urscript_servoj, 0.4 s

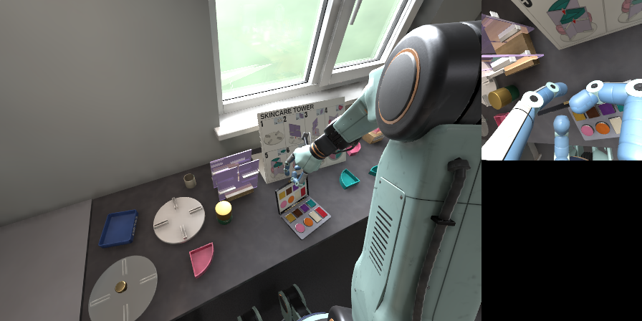R joints 36 14 116 49 44 71, 408 -178 131, 35 27 -90, -72 -53 -44, 9, tips 0 0 147, 16 9 108, -16 9 108. Torso joints 166. Base. Camera 54 176 669, 64 -29 -71, -41 -91 0
servoj([0.6349, 0.2397, 2.0285, 0.8480, 0.7718, 1.2413])
rq_move(239)
set_thumb([0.000, 0.000, 0.147])
set_index([0.016, 0.009, 0.108])
set_middle([-0.016, 0.009, 0.108])
set_torso([0.166])
set_base([0.000, 0.000, 0.0000])

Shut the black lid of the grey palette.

servoj([0.6376, 0.2706, 2.0609, 0.8501, 0.7299, 1.1909])
rq_move(238)
